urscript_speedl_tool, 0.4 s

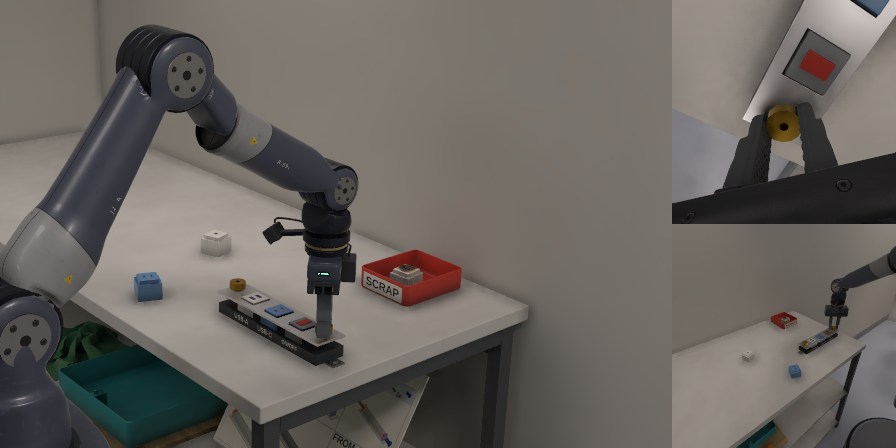R 2 717 1543, 0 100 0, 5 0 100, 24. Base. Camera 772, 1 34 94, 100 -3 0

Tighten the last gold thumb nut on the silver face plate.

speedl(in_tool([0.000, 0.000, 0.000, 0.01, 0.01, 2.09]), a=5)
rq_move(255)
set_base([0.000, 0.000, 0.000])
